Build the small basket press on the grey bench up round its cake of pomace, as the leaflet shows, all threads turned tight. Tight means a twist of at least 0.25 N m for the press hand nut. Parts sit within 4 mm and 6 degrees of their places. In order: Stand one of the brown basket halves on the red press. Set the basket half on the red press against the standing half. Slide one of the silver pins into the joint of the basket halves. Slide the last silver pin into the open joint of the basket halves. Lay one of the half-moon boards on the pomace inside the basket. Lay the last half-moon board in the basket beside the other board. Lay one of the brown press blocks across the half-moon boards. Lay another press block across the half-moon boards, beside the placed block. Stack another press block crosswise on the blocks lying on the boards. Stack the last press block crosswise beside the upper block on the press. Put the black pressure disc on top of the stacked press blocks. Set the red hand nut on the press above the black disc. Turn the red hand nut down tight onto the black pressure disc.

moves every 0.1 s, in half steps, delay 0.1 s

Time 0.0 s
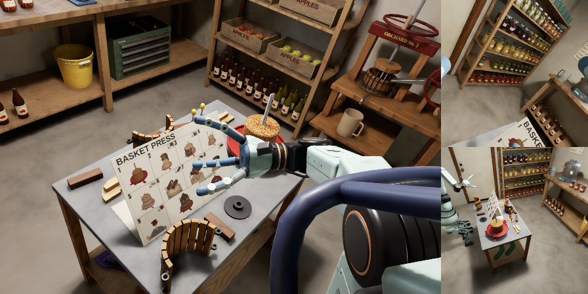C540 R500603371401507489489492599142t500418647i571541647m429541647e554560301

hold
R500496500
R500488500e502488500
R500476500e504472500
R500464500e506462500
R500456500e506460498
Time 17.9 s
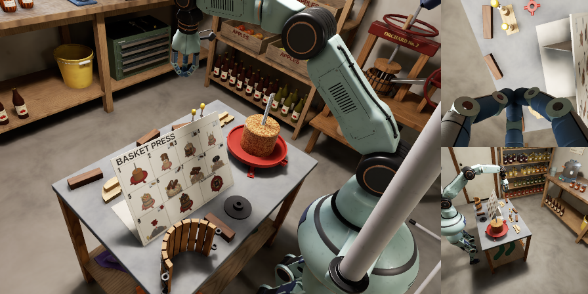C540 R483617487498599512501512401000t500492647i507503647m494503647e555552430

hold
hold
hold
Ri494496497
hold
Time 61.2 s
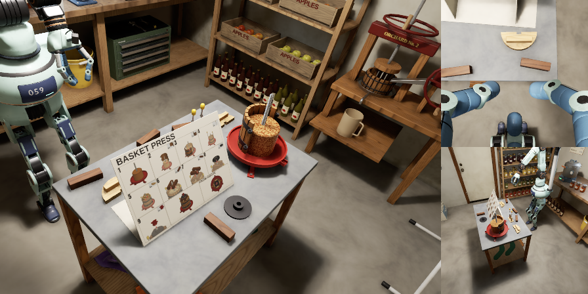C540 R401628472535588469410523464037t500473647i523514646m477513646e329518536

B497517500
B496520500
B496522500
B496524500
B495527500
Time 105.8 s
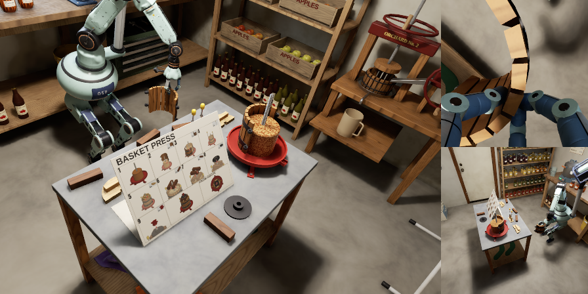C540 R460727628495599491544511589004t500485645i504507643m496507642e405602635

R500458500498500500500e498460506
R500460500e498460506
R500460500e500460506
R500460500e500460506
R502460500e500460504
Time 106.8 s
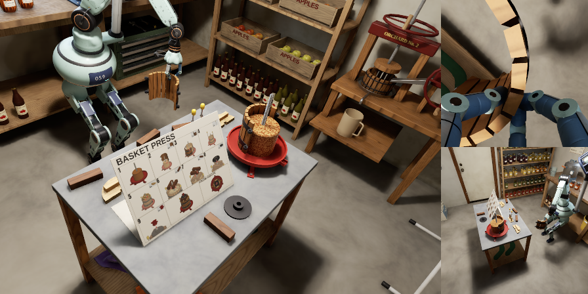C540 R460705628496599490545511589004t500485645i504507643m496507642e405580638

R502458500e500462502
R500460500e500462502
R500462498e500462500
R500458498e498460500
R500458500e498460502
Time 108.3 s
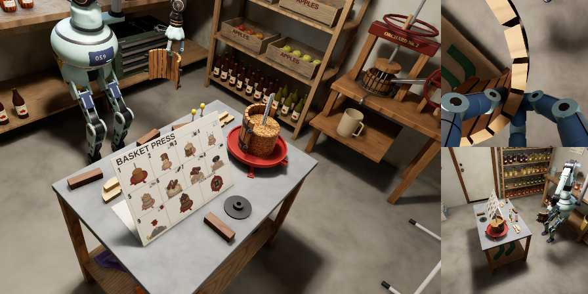C540 R461672628496599490545511589004t500485645i504507643m496507642e406546639

R498468502e516454502
R498478502e516464502
R498488502e510480502
R494498504500500502500
hold
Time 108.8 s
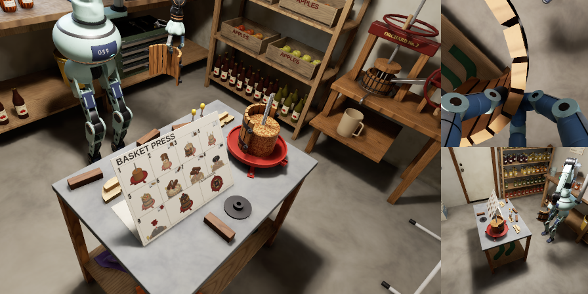C540 R461667628495599490544511589005t500485646i504507643m496507642e410536640

hold
hold
hold
R484480502
R464464509
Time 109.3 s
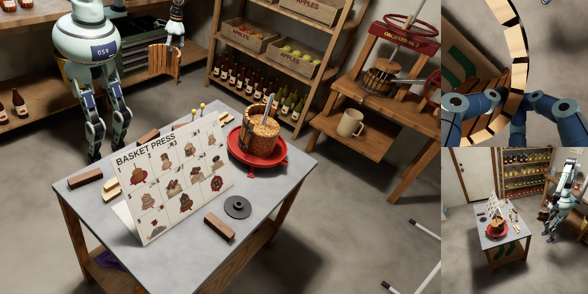C540 R460667628495599491544511589004t500485646i504507643m496507642e410537640

R450454511
R446450511
R446448513
R444450513
R444450513
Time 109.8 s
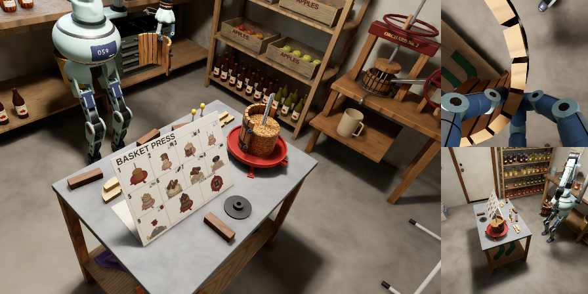C540 R446655632496599490544510589004t500485646i504507643m496507642e395527642

R446452513
R454458511
R464466507
R482480504
hold
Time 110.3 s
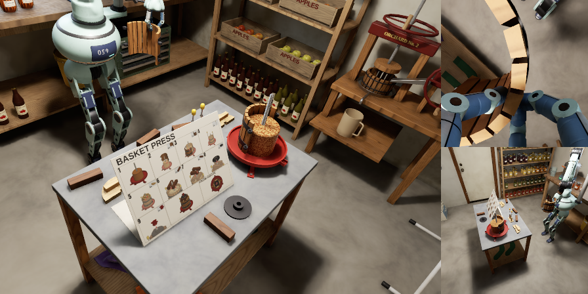C540 R433644635496599490544510589004t500485645i504507643m496507642e377520645

hold
hold
hold
R498496498
B501502499
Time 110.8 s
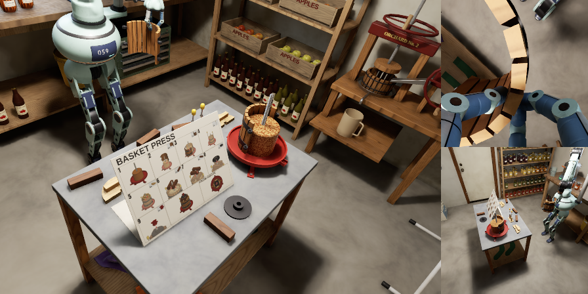C540 R433644635495599491544511589005t500485646i504507643m496507642e377520645

R500496500 B501504497
B501505496
B501506495
B501507494
B501508493
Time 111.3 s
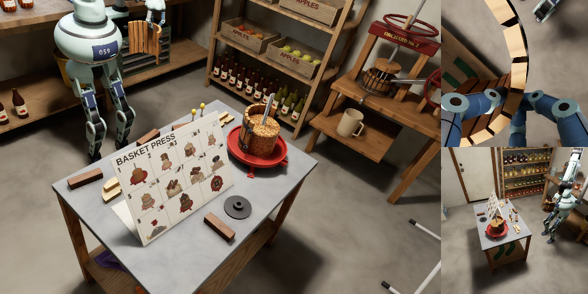C540 R435644635495599491546511588004t500485646i504507643m496507642e378519646

B501509493
B502511491
B502512490
B502514489
B502515489
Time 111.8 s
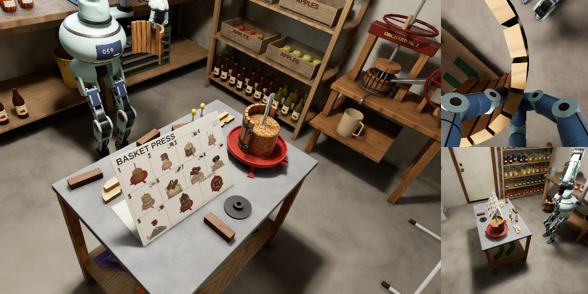C540 R439644636495599491549511587004t500485646i504507643m496507642e382519649

B503516487
B503517486
B503518485
B503519484
B503521484
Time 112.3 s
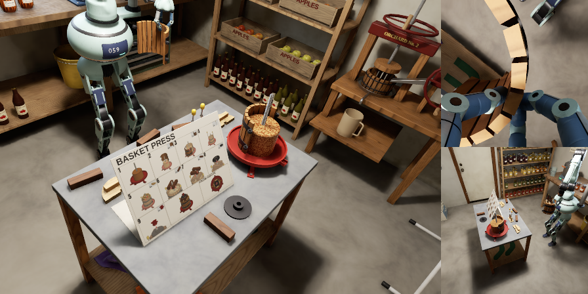C540 R446644638494599491553511584004t500485646i504507643m496507642e389519653

B503522483
B504523482
B504524481
B504525480
B504525479
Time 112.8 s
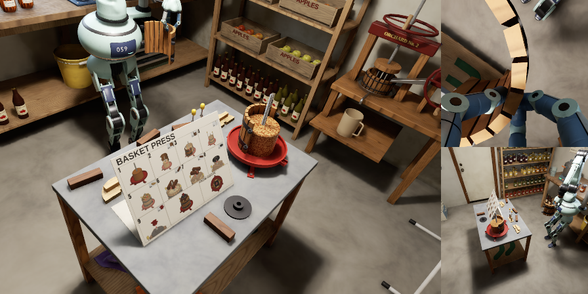C540 R455644640494599492559510580004t500485646i504507643m496507642e399519658

B504526478
B505528477
B505529477
R502498500 B505530476
B505531475
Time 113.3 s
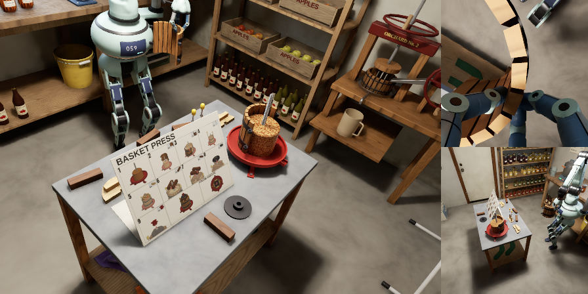C540 R466644640493599492566511575004t500485646i504507643m496507642e412519664

B505531475
B505532474
B506533474
B506534473
B506535472
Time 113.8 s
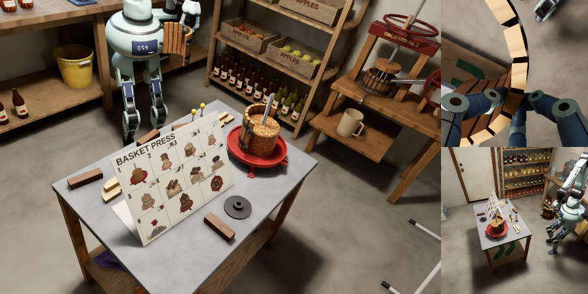C540 R478644640492599493573510568004t500485646i504507643m496507642e427519669

B506535471
B506535471
B506536471
B506537470
B506538469
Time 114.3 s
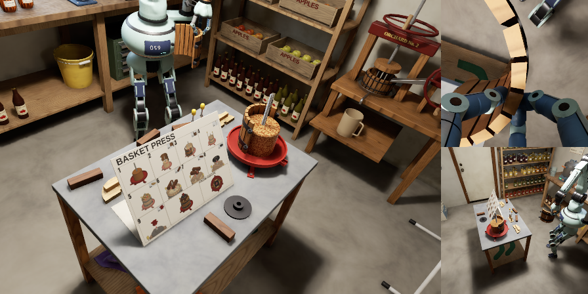C540 R492644639492599494580510559004t500485646i504507643m496507642e444519673

B507538470
B507538470
B507539468
B506539468
B507540468
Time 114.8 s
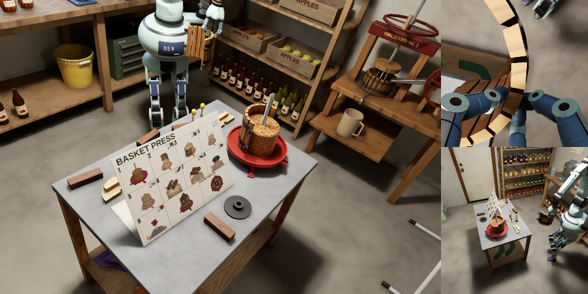C540 R507644635491599495586510549005t500485646i504507643m496507642e463519675

B507539469
B507540468
B507541467
B507540467
B507540468
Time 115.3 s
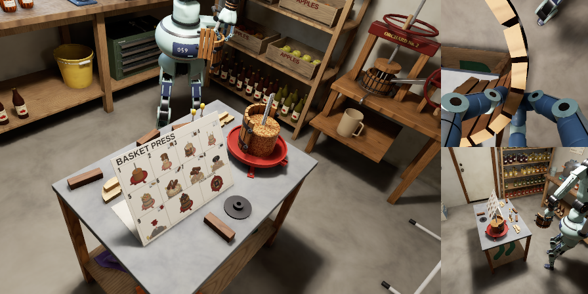C540 R522644630490599496592511538004t500485646i504507643m496507642e484519675

B507541467
B507541467
B507540467
B507541467
B507541467
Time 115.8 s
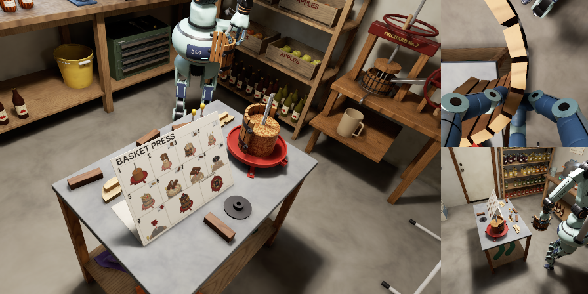C540 R537644623490599497596511526004t500485646i504507643m496507642e504519672

B507540467
B507541467
B507540468
B507540468
B507539469
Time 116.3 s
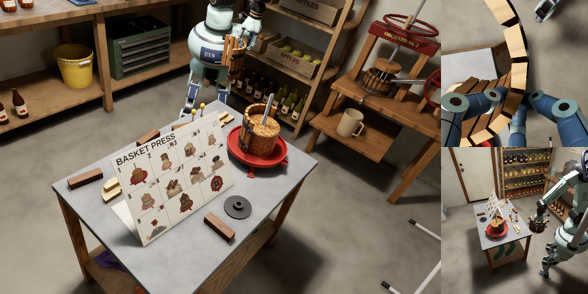C540 R550644614490599499598511514004t500485646i504507643m496507642e524519667

B507539468
B507538469
B507539469
B506538470
B506538469
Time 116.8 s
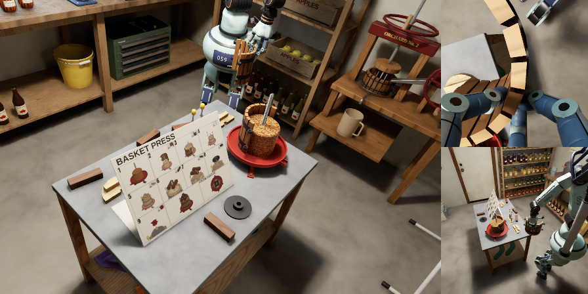C540 R561644603490599500599510502004t500485646i504507643m496507642e542519659

B506537470
B506536471
B506536471
B506535471
B506534473
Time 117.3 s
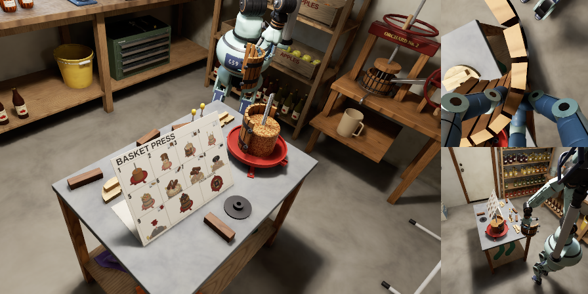C540 R571644593490599501599511491004t500485646i504507643m496507642e558519650

B506534473
B506533473
B505532474
B505531475
B505530476
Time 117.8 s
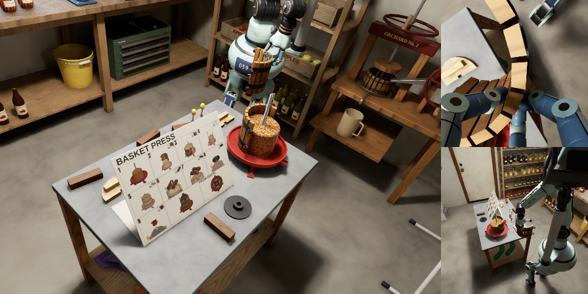C540 R579644582490599502598511481004t500485646i504507643m496507642e572519640

B505530476
B505529476
B505527478
B504527479
B504526479
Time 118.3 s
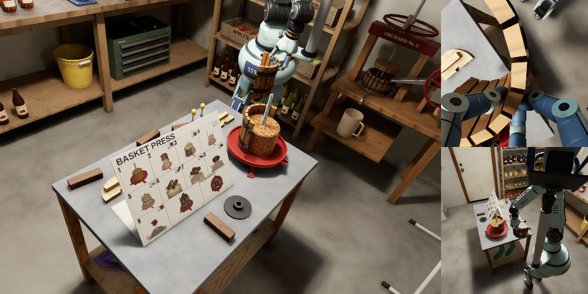C540 R584644572490599503595511472004t500485646i504507643m496507642e583519631

B504525480
B504524481
B504522482
B503521483
B503520483
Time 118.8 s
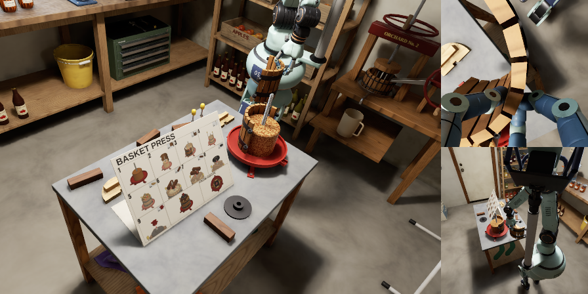C540 R589644564490599504593511465004t500485646i504507643m496507642e592519622

B503519484
B503518486
B503517487
B502516487
B502515488
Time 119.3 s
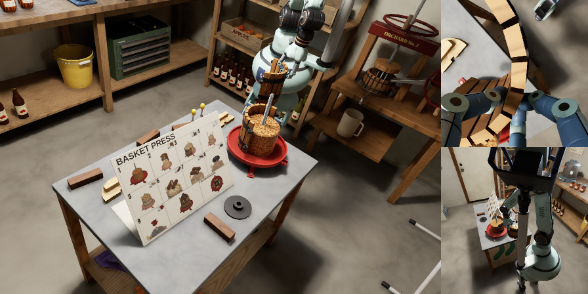C540 R591644557490599504591511460004t500485646i504507643m496507642e598519615

B502513489
B502512491
B502511492
B501509492
B501508493
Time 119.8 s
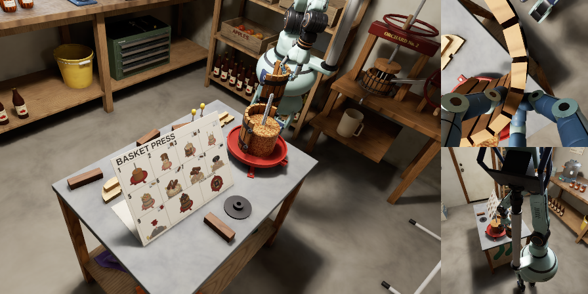C540 R593644552491599505589511456004t500485646i504507643m496507642e602519610

B501507494
B501506496
B501504497
B500503498
hold
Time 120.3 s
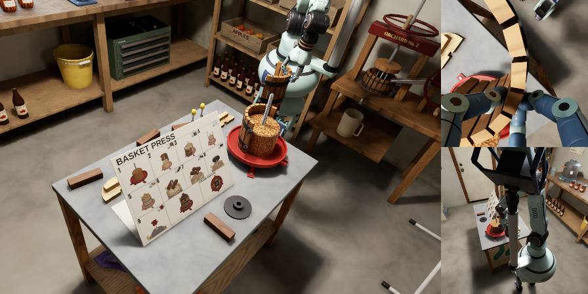C540 R594644550491599505589511455004t500485646i504507643m496507642e604519607

hold
hold
hold
hold
hold
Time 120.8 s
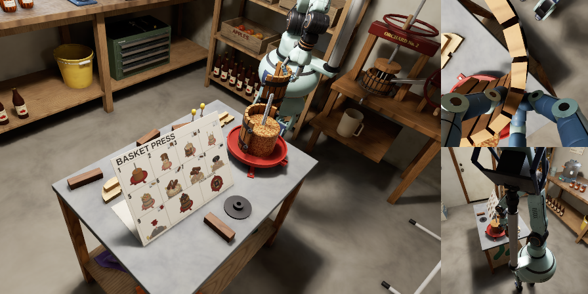C540 R594644550491599505589511455004t500485646i504507643m496507642e604519607

R500482488
R499460476
R499430470
R499406470
R499390474500506502500
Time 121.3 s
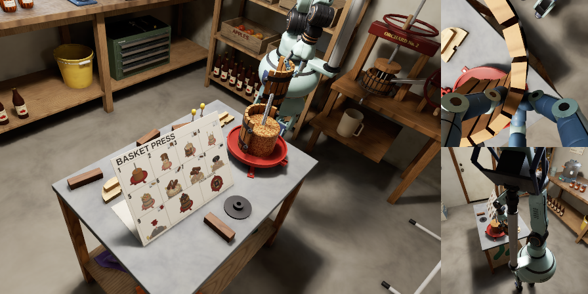C540 R593633545491599505589511455004t500485646i504507643m496507642e605519610

R499382472500512502500
R501386464502516502500
R501398454502518502500
R500418438500518502500
R502434422500516500500
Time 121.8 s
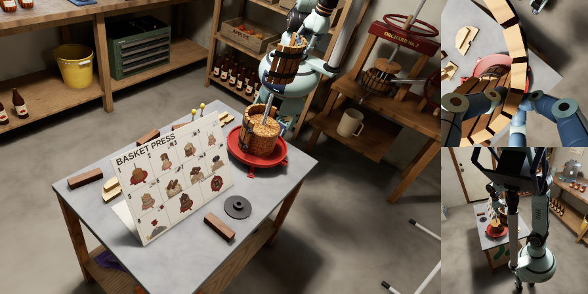C540 R593604535491599506582511444004t500485646i504507643m496507642e605518615

R504452406502516500500
R503468392500516502500
R503488382500510502500
R503502380500504502500
R503520386
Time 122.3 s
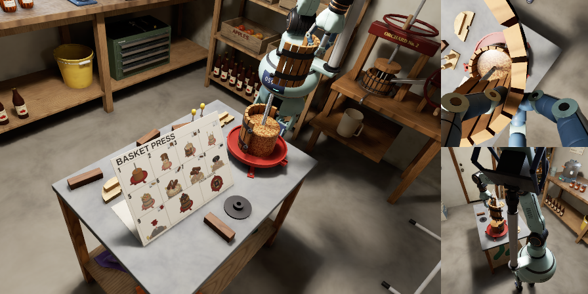C540 R594595507492599508574512434004t500485646i504507643m496507642e605525592

R501538400
R500554418
R496570434
R495588450
R493604464
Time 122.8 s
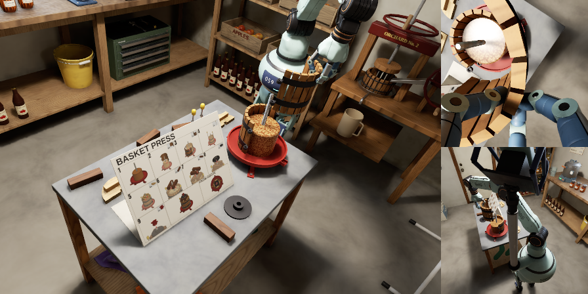C540 R594609483492599508574512434004t500485646i504507643m496507642e604542566

R494612482
R492616494
R492614500
R492604500
R494590500
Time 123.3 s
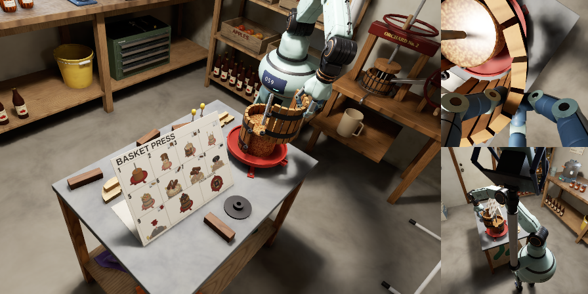C540 R592641479492599508574512434004t500485646i504507643m496507642e603552557

R496576500
R498558502
R498544502
R498524500
hold
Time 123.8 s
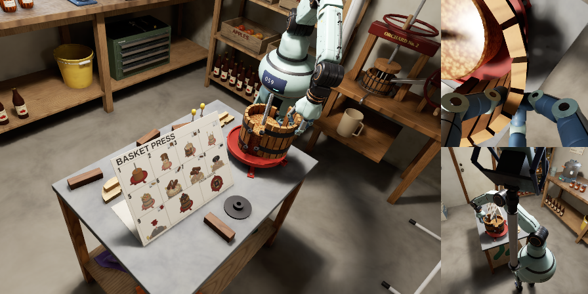C540 R591659479492599508574511434004t500485646i504507643m496507642e602559553

hold
Rt500531480
hold
hold
R502496502
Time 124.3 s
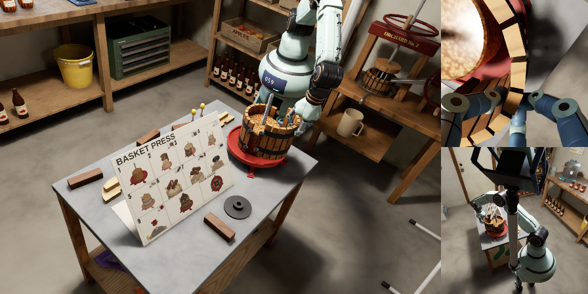C540 R591660479492599507574511434005t500485646i504507643m496507642e602559552

Rt500531479
hold
R500496502
hold
hold
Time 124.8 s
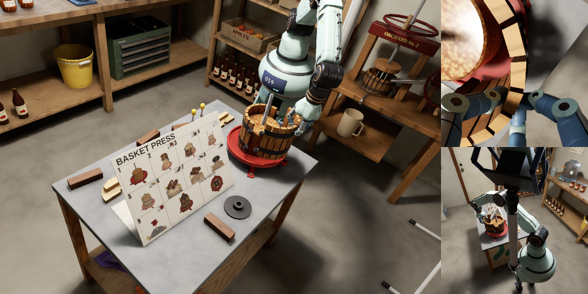C540 R591659479492599507574511434004t500485646i504507643m496507642e602559552

R488504510500502500500
R476512519500504498500
R475516521
R480518517500502498500
R488520512
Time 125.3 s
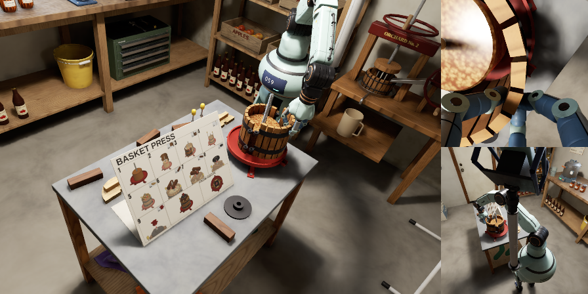C540 R587663483493600507573510432004t500485646i504507643m496507642e599558553

R494518506
R498510502
hold
hold
hold
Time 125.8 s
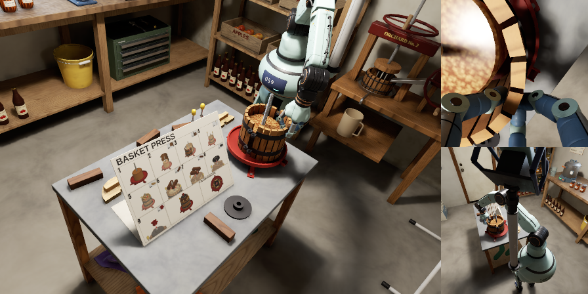C540 R586667484494600507573509432004t500485646i504507643m496507642e598559553

R494500506
R488504510502502500500
R484502512
R484498514
R488498510500500502500
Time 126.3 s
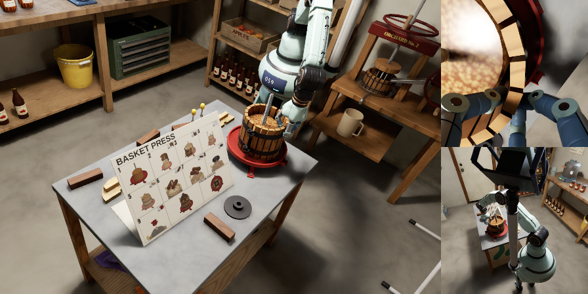C540 R583668486494600508572509431004t500485646i504507643m496507642e597559553

R494502506
hold
hold
R500502500500500500500t500524486i477483479m521484481
Rt500509496i491494494m508494495
Rt500499500i501501500m499501500
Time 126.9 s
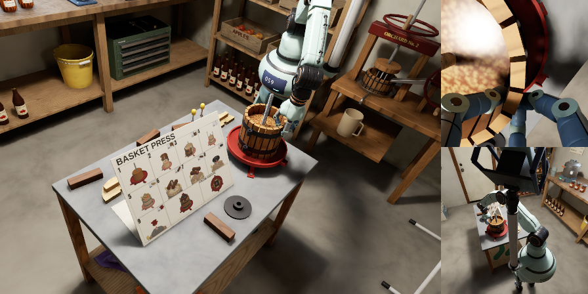C540 R582668487494600507572509431004t500485646i504506643m497507642e596558554

Rt500497500i503502500m497502500
Rt500495499i505503500m495503500
Rt500489500i514506502m487506503
Rt500488500i514505503m486505504
Rt500494500i512504502m487504503
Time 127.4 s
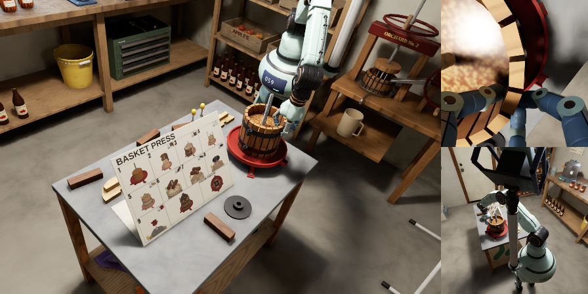C540 R582668487494600507572509431017t500478646i510510644m491510643e596558554

Rt500500501i507502501m492502502
Rt500502500
Rm497500501
Rt500501500
hold
Ri501500500
hold
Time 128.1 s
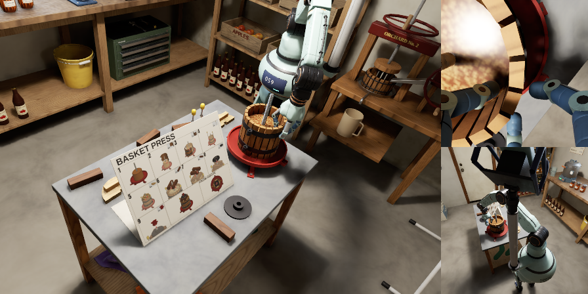C540 R582668487494600507572509431037t500473647i523514646m477513647e596558554

R500498500
R500492500
R500480500
R500468500
R500452500
R496442496
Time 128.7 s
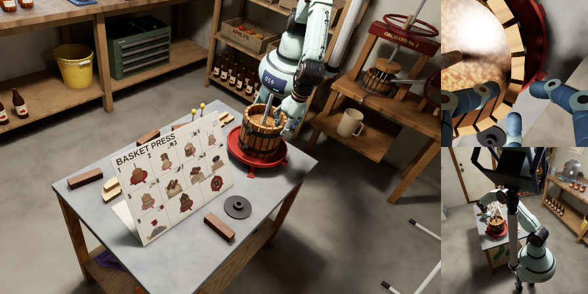C540 R582663487494600507572509431038t500473647i523514646m477513647e596556556

R484434484496500500500
R469430471486500502500
R455422459468500505500
R445416453450502507500
R437422460442506510500
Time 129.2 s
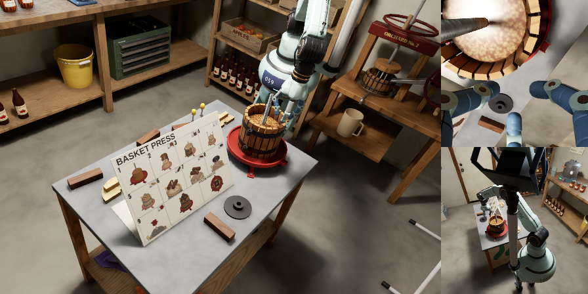C540 R574643480491599490572499431038t500473647i523514646m477513647e595548562

R429430468440508510500
R421444480444510509500
R414456492448514511500
R402468505462516511500
R390476517478518507500
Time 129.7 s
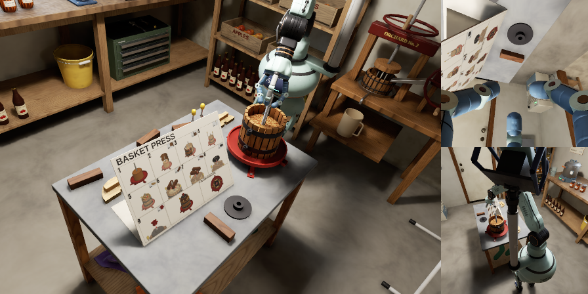C540 R552626473478580444567470432038t500473647i523514646m477513647e591535578

R385490527488520504500
R387504535496520502500
R393524545508520496500
R401538551520520489500
R413550552532518481500
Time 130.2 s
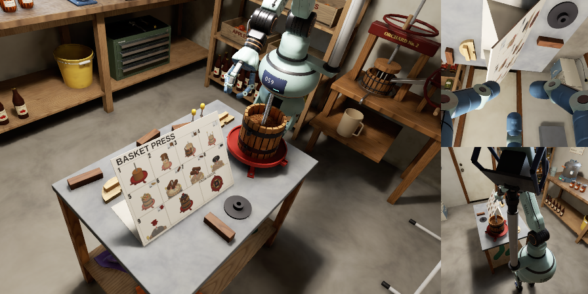C540 R521627482468579447553469422038t500473647i523514646m477513647e582536581

R427558550539518473500
R435564550543518469500
R439570552543514469500
R449566547537510471500
R457560541531508475500
